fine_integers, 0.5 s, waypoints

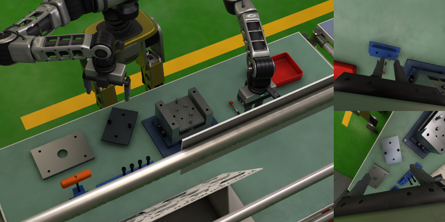R 378 -270 1141, 0 0 -100, 72 69 0, 110. L 613 126 1027, 0 0 -100, -11 -99 0, 27. Base. Camera 1295 -699 2374, -49 35 -80, 56 83 2
37815,-27016,114124,-12370,-28867,36,10980,61254,12626,102668,-31336,1679,1,2693,0,0,0

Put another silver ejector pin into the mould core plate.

37768,-26974,114183,-12149,-28967,28,10980,61088,12738,100468,-31333,1686,4,2693,0,0,0
